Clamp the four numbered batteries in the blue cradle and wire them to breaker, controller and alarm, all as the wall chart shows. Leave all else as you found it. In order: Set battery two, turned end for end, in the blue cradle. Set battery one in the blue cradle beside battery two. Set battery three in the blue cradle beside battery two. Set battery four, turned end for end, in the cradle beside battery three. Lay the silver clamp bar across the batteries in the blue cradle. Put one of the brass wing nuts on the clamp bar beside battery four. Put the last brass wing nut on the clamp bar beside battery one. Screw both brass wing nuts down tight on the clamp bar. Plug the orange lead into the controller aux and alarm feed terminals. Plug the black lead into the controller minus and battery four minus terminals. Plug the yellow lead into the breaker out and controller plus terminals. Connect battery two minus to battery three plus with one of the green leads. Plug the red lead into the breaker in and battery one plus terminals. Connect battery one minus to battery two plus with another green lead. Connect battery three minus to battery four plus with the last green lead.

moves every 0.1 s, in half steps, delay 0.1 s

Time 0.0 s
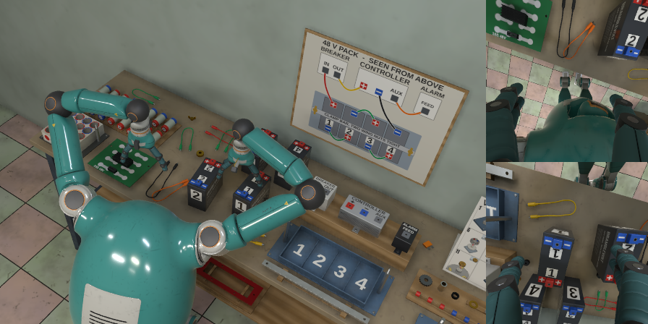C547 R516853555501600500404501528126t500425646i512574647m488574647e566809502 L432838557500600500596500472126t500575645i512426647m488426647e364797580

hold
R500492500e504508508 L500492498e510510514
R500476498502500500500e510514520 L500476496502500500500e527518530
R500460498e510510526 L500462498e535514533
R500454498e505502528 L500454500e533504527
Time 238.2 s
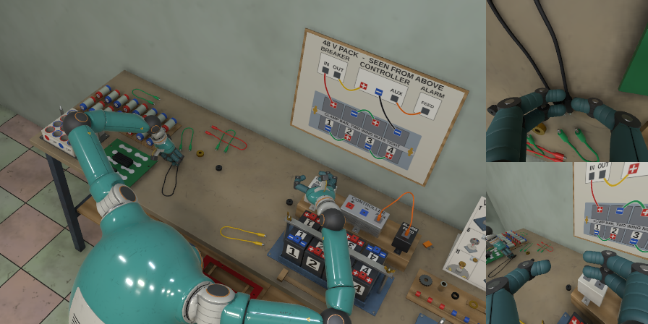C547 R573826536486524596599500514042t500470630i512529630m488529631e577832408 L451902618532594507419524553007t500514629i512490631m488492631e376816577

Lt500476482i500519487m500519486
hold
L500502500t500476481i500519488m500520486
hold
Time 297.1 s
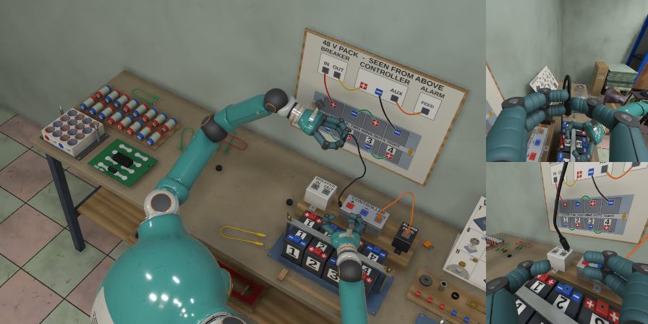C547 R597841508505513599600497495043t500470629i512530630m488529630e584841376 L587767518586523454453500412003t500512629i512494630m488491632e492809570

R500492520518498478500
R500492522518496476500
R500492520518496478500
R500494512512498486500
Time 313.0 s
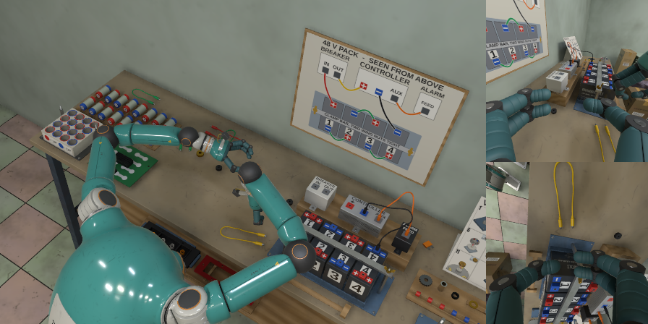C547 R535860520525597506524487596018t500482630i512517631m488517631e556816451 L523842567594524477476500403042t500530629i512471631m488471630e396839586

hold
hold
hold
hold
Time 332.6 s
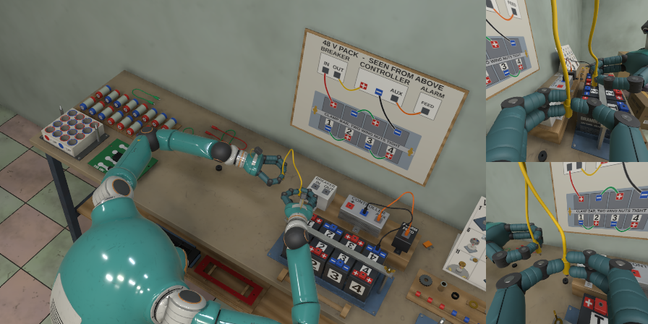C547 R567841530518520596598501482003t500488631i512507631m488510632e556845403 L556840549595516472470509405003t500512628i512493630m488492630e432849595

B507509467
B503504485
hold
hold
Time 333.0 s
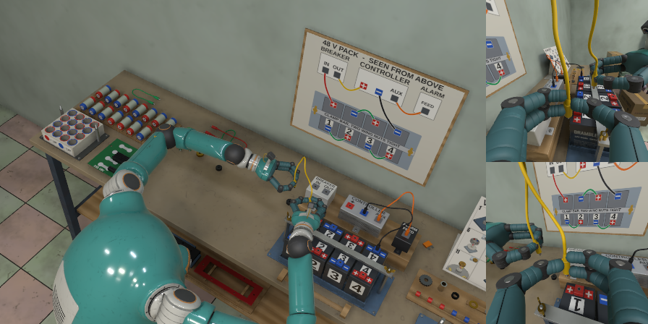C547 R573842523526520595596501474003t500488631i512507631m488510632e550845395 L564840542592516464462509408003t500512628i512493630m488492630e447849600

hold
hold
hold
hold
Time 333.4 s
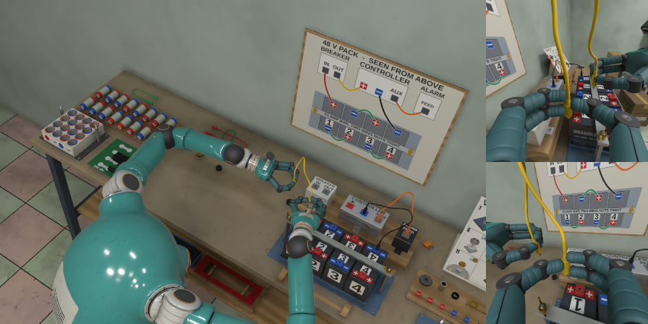C547 R573841523526520595596501474003t500488631i512507631m488510632e550845395 L563840542592516464462509408003t500512628i512493630m488492630e447849600

hold
Re500490498
Re502472496
Re502458494
Re500456494
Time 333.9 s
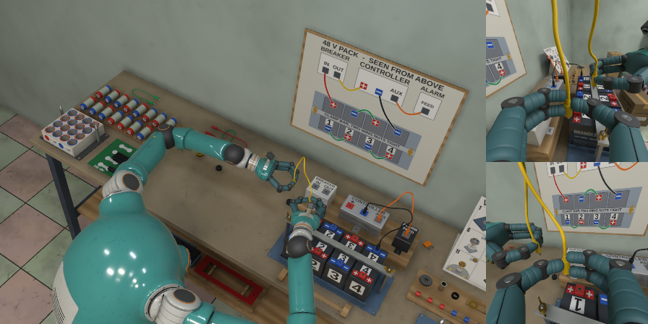C547 R573841523526520595596501474003t500488631i512507631m488510632e550843395 L563840542592516464462509408003t500512628i512493630m488492630e447849600

Re498456494
Re498460496
R502500500
hold
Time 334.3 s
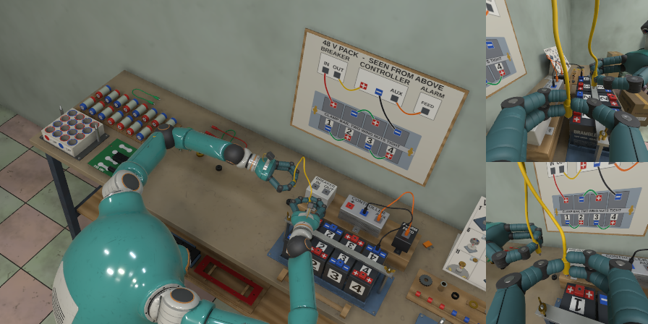C547 R573841523525520595597501474003t500488631i512507631m488510632e550834394 L563840542592516464462509408003t500512628i512493630m488492630e447849600

hold
hold
R522504512500506500500 L520502508500496502500
R548508523500510500500e511510532 L542504517500492504500
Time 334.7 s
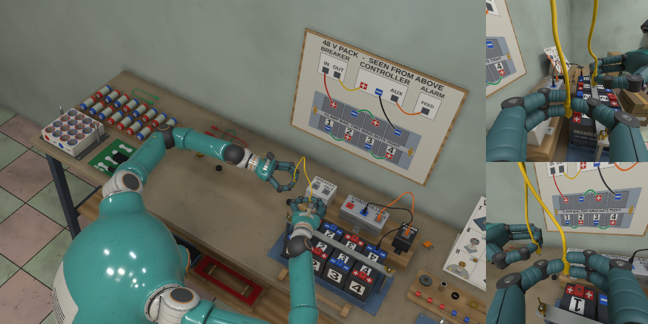C547 R573841523526520595596501473003t500488631i512507631m488510632e550833394 L564840543592516464463509408003t500512628i512493630m488492630e447849600

R573514537500514498500e515516550 L564506525502488506500
R591514544500520498500e515522564 L579506531502486508500
R597516546502522498500e513524572 L585506532502484508500
R597516546502522498500e509524576 L585510534502484508500
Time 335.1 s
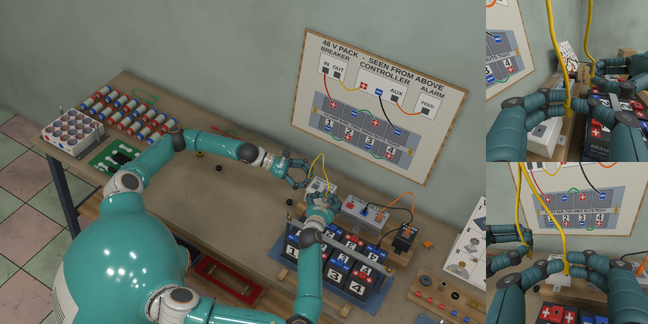C547 R591844531537519591592501462003t500488631i512507631m488510632e553836404 L579841549594521473471508405003t500512628i512493630m488492630e456848596

R597522548500524498500 L581520533502482508500
R593524546500526498500 L573528529502484506500
R571546535500518500500 L548546519500490504500
R546562521 L524552512500496502500
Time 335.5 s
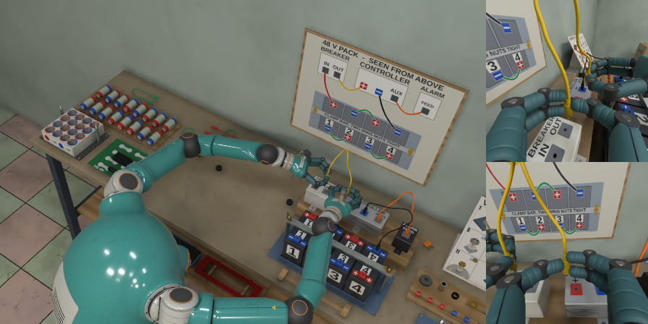C547 R611850541552518583585500447003t500488631i512507631m488510632e554842421 L595847555595527484481508402003t500512628i512493630m488492630e469847588

R522560510 L506550504
R506548504 L500538500
R500528500 L500524498
R500510500500502498500 L500508500
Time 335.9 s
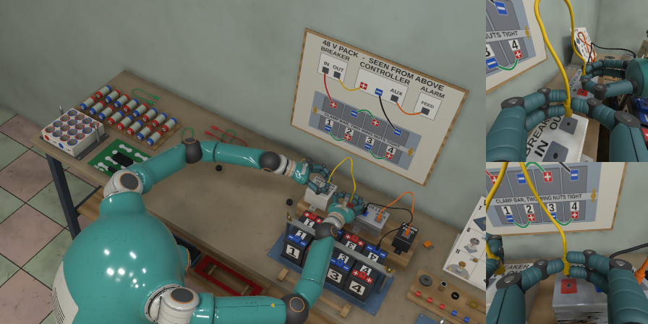C547 R615862543553519583584500446003t500488631i512507631m488510632e553849428 L597856556595527485482508402003t500512628i512493630m488492630e470852586

hold
hold
R500500500
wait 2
R502510500496498504500 L500506500
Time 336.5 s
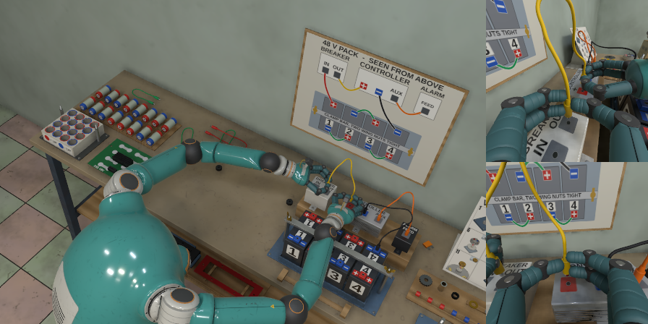C547 R615862543554518582584499445003t500488631i512507631m488510632e552851428 L597857556595527485482508402003t500512628i512493630m488492630e470853586

R504518500492498508500 L500514500
R504516498 L502516500
R502514498496500502500 L502514500
R500514500 L500514498
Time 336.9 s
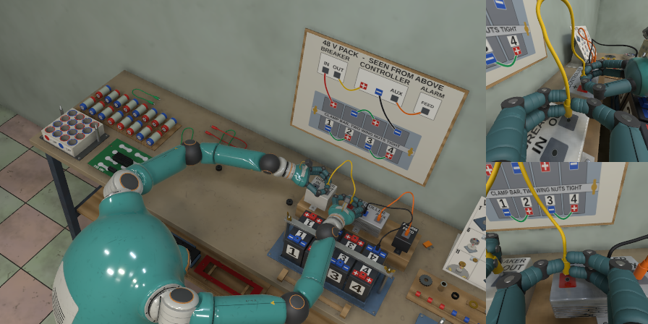C547 R616865543552523582584500446003t500488631i512507631m488510632e553848428 L597859557595527485482508402003t500512628i512493630m488492630e470854585

R500514500500500500500 L498516498
R500522500 L500518500
R500526500 L500524500
R500532500 L500530500
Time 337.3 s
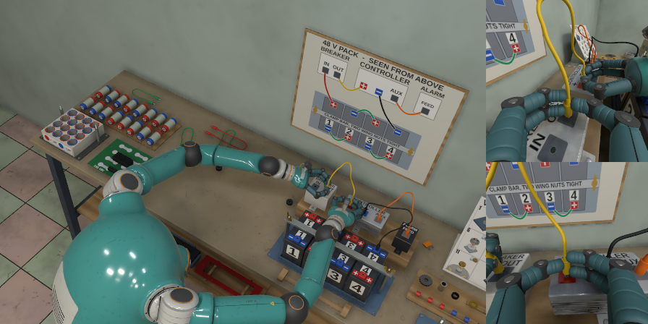C547 R616867543552523582584500446003t500488631i512507631m488510632e552850429 L597861556595526485482508402003t500512628i512493630m488491631e470856585

R502538502 L502536500500498504500
R502544502 L502540502
R502546500 L502538502
L502536502
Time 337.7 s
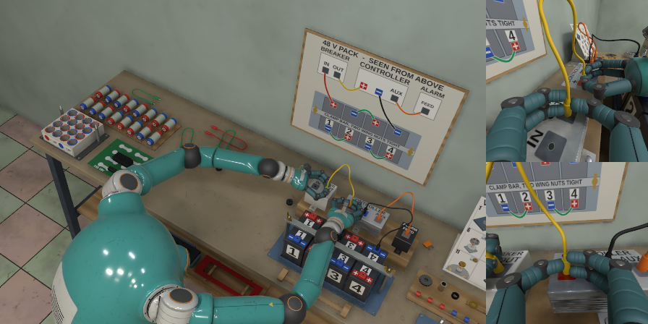C547 R616869543552522582584500446003t500488631i512507631m488510632e552852429 L597863556595526485483508402003t500512628i512493630m488491631e470858584

hold
R502530502 L502526502
R502520502 L502516502
R502512500 L502508502
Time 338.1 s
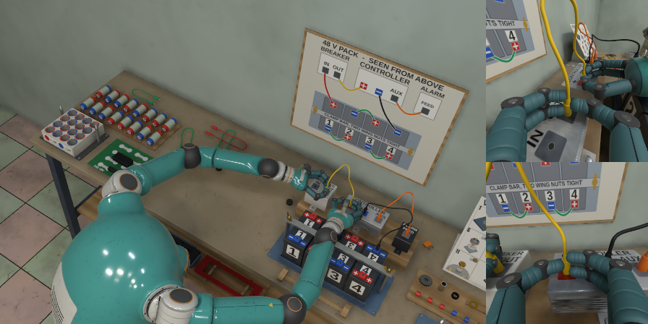C547 R616869543552521582584500446003t500488631i512507631m488510632e552852429 L597863556595526485483508402003t500512628i512493630m488491631e470858584

R502504500 L502502502
L502500502
hold
hold
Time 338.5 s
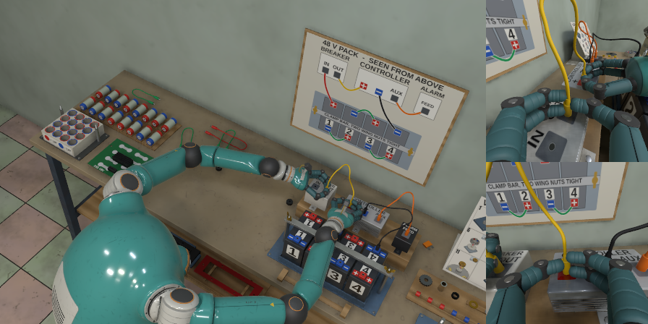C547 R616869543552523582584500446003t500488631i512507631m488510632e552851429 L597863556595528485483508402003t500512628i512493630m488491631e470857585

Ri500481486 Lt500478484i500519488
Rt500517487i500489491m500485490 Lt500486490i500511492m500513491
R502502500t500502495i500503497m500500496 L500500500t500499499i500497498m500499497
Rt500492498i500512499m500509498 Lt500509502i500488500m500490499
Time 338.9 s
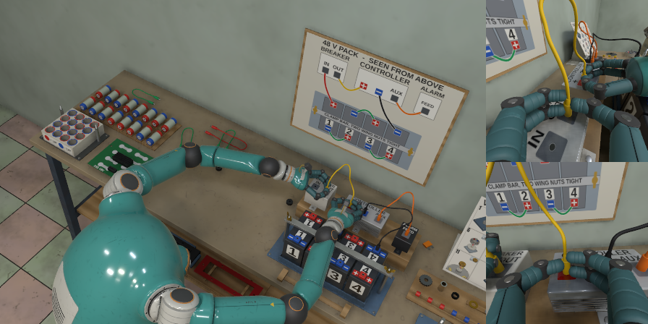C547 R616869543552523582584500446003t500488631i512507631m488510632e552851429 L597863556595528486483508402003t500512628i512493630m488491631e470857585

R500502500t500490500i500514500m500511499 Lt500510503i500487501m500488500
Rt500490500i500512501m500512500 Lt500510503i500488501m500488501
Rt500495501i500505501 Lt500504500i500495501m500495501
Rt500499500m500502500 Lt500500499i500499500m500499500
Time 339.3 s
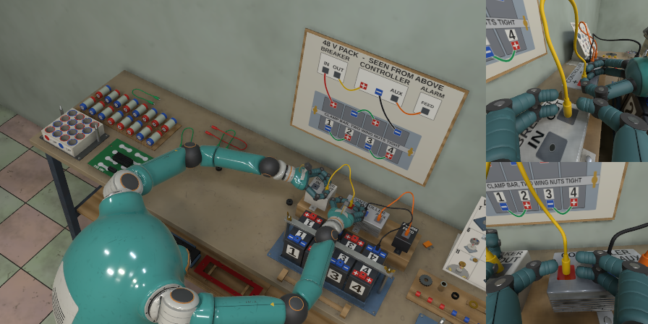C547 R616869543552523582584500446025t500478629i512520630m488520630e552851429 L597863556595528486483508402026t500522631i512480631m488479631e470857585

Rt500501500
Rm500498501 Lm500501500
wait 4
R500500500 L500500500
hold
R500500498 L498500500
R498500494 L494500502
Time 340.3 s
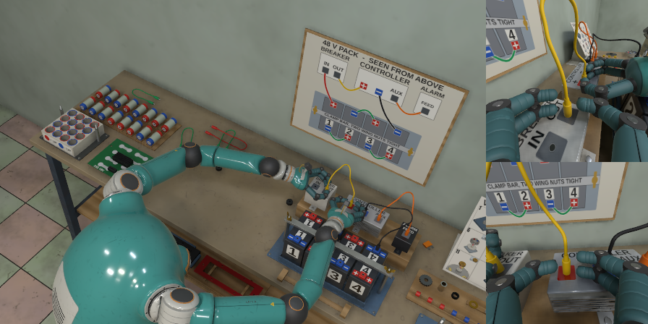C547 R616869543552523582584500446024t500479629i512520631m488520631e552851429 L597863556595528486483508402025t500521630i512480631m488480631e470857585

R494498490 L488498502
R488494482e502498476 L480494502
R484488474e503496466 L472488505
R481480470e503494462 L466480507
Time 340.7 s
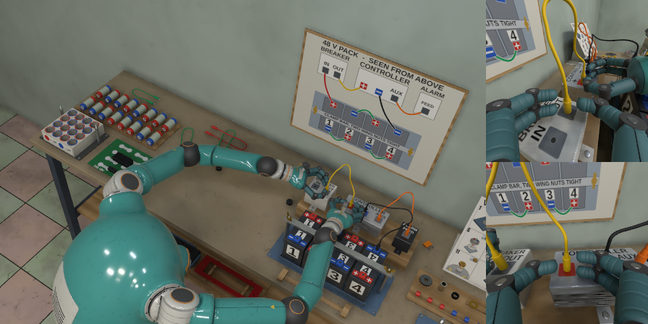C547 R614868541552523582584500446024t500479629i512520631m488520631e552851426 L594862557595528486483508402025t500521630i512480631m488480631e468857586

R481472472e503488462 L466472505
R486452478e505470470 L474452504
R490450484 L482450502
R496468492 L490466500
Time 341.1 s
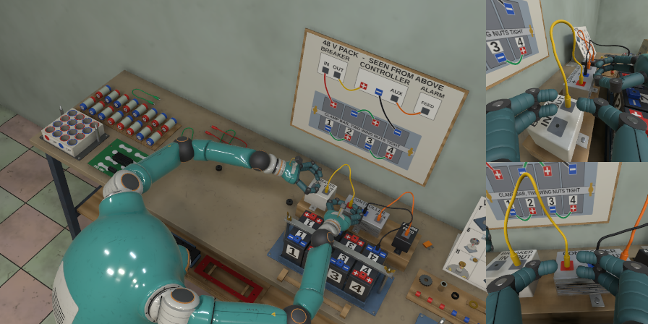C547 R611861535553523582584500446024t500479629i512520631m488520631e553847418 L587855558595528486483508402025t500521630i512480631m488480631e463854591

hold
R500502500
hold
R500496498t500495500i500505500m500506500 L498494502t500499500i500501500
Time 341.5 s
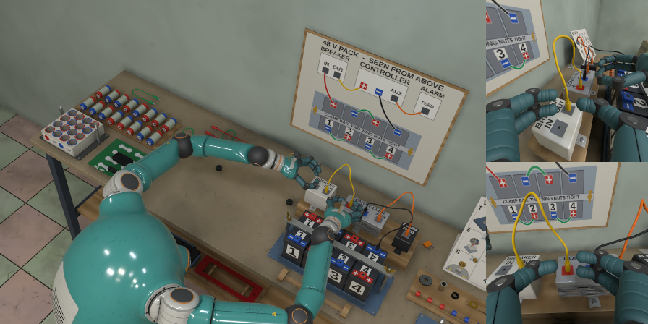C547 R610857534552524582584500446024t500479629i512520631m488520631e554844416 L586851558595528486483508402025t500521630i512480631m488480631e462852592

R500484500t500491500i500509500m500509500 L492476506t500494497i500506498m500505498e492478508
R500470500i500508500 L480464512498498504500t500497500i500503500m500503500
R496454496 L460482527494492522500t500492496i500507497m500508497
R490446492 L441512539491484542500t500502501i500500501m500500501
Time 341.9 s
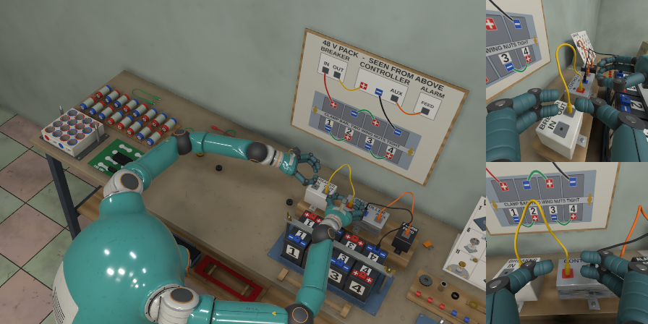C547 R610853534552523582584500446038t500472629i512527631m488527631e554842416 L584846559595529486483507402018t500518628i512483630m488482630e461848593

R482444486500494500500 L421528547489478550500t500494497i500506498m500506498
R474450480500488500500 L411538554487474552500t500503502i500498502m500498502
R468454475500486500500 L409542558487472550500i500498501m500498501
R465456473500486500500 L409542558489468550500
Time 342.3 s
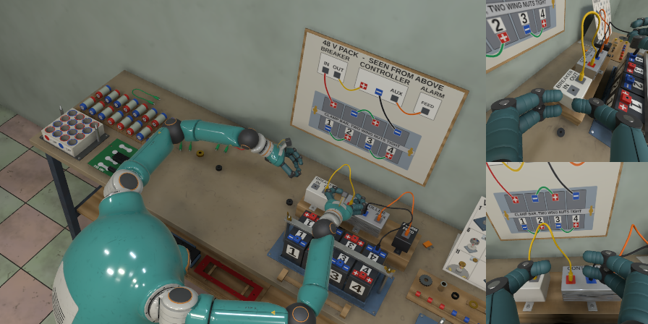C547 R606842531549523584586500450042t500470629i512529631m488529631e554833412 L568852569581558496498495400011t500514627i512487629m488486629e453839598

R465460473500486500500e489448460 L409542558489466550500
R463460473500486500500 L409542558487462548500
R463458471500486500500 L409544558487460546500
R463458473500484500500 L411542558489458544500
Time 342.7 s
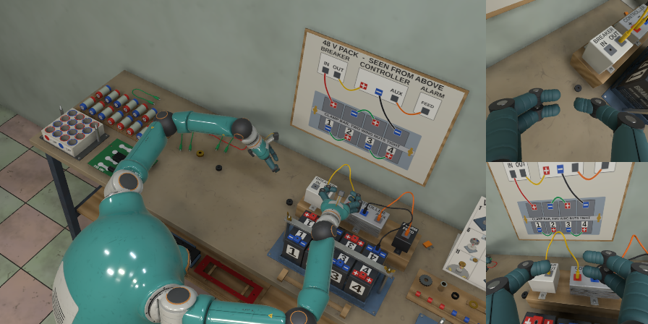C547 R598832525540523589591500459042t500470629i512529631m488529631e552823402 L547862582555584506526490404017t500518629i512483630m488483630e446833601

R463460473498484502500 L411544560489456542500
R463460473498486502500 L411544560487456542500
R461460473500486500500 L409544560485454540500
R463460473500486500500 L409546560487454538500
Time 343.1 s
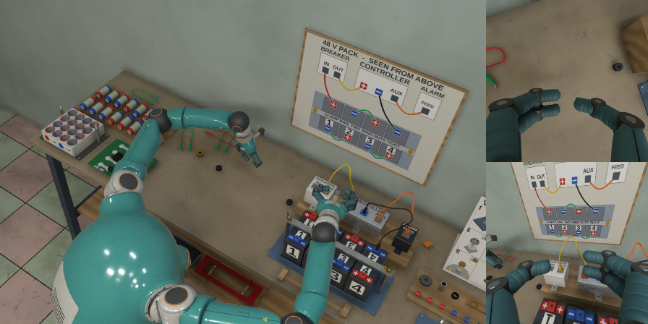C547 R590823519530524592595500469042t500470629i512529631m488529631e548815395 L526872595522597510558495419017t500518629i512483630m488483630e441832603

R463460473500486502500 L409544560487452536500e472498507
R463458473500486500500 L409546560485452534500
R463460473500486500500 L409544562483452532500
R464460475500486500500 L413542558483454530500
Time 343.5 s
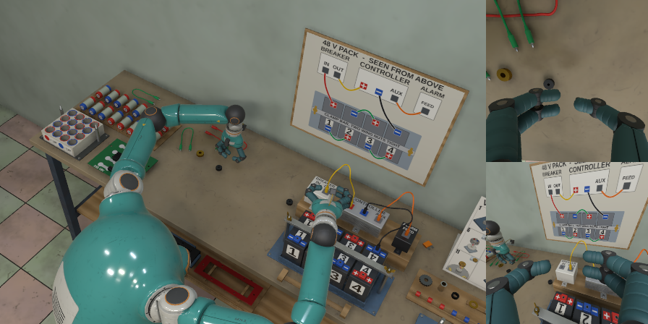C547 R582814512521524595598500479042t500470629i512529631m488529631e546815388 L505882608493600500583506445017t500518629i512483630m488483630e435832604

R472468479500488500500 L427538547486462524500
R480478486500490502500e494494492 L447526535490472516500
R490488492e496492496 L474512518496484508500
Re498496498 L494504506
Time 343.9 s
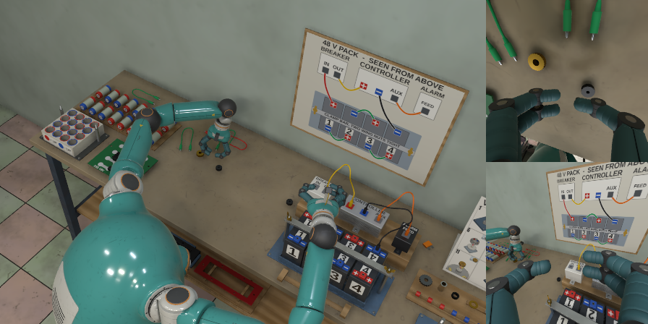C547 R575807508512524596599501487042t500470629i512529631m488529631e544815385 L489889618478596484594517470017t500518629i512483630m488483630e430834605

hold
L500500500500502500500
hold
hold
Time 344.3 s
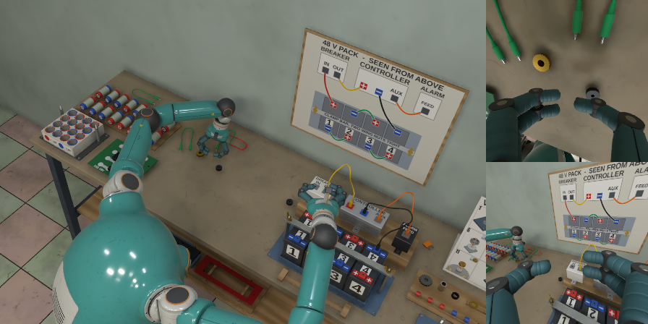C547 R575807508512524596599501488042t500470629i512529631m488529631e544815384 L488890618477596484594518472017t500518629i512483630m488483630e430834605

B501500500
B510504501
L502500500 B524510501
B537516501
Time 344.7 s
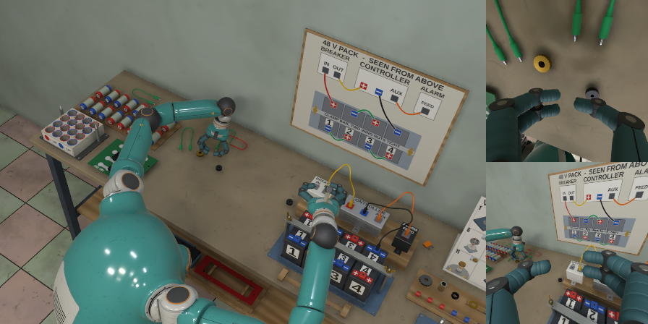C547 R576806509512523597599501488042t500470629i512529631m488529631e545815386 L489889620477596484594518472017t500518629i512483630m488483630e431834606

R510506512498500500500 B544519502
B542518502
R498498498 B533514501
B519508501
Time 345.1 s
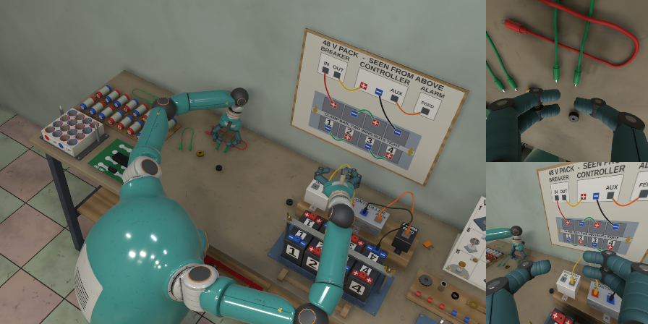C547 R590807527511524596599501488042t500470629i512529631m488529631e557814401 L502891637477596483594518472017t500518629i512483630m488483630e443834620

hold
hold
hold
hold
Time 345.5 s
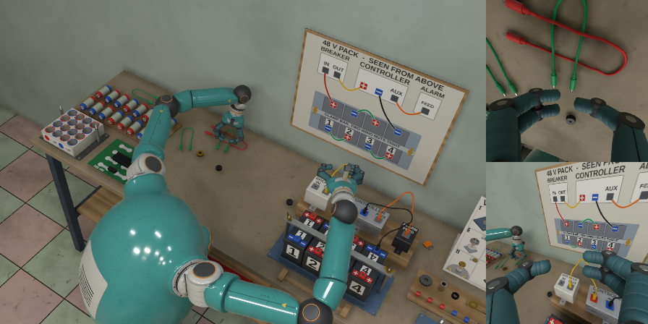C547 R591806528511524596599500488042t500470629i512529631m488529631e561814405 L503890638477596484594518472017t500518629i512483630m488483630e446834624

hold
hold
hold
hold
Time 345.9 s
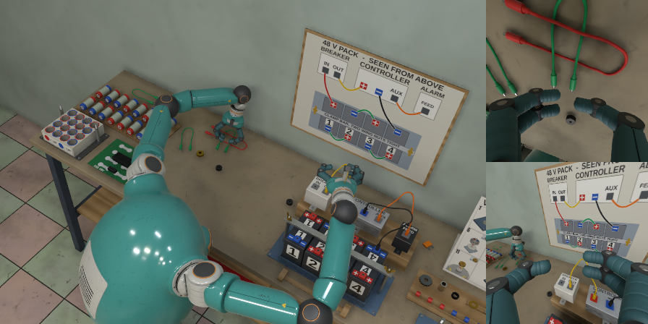C547 R591806528511524596599501488042t500470629i512529631m488529631e561814405 L503890638477596484594518472017t500518629i512483630m488483630e446834624

hold
hold
hold
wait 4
L500516500500502500500
